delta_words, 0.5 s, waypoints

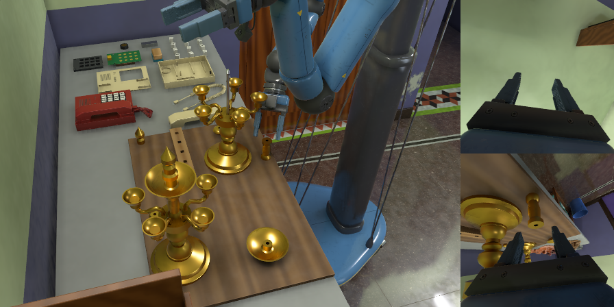R 115 847 1045, -16 76 -63, 97 0 -25, 58. L -88 337 717, -85 17 -50, 51 0 -86, 64. Base. Camera 955, 0 66 75, 100 0 0

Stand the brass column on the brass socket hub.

R right 1 down 19 L right 0 B500500500
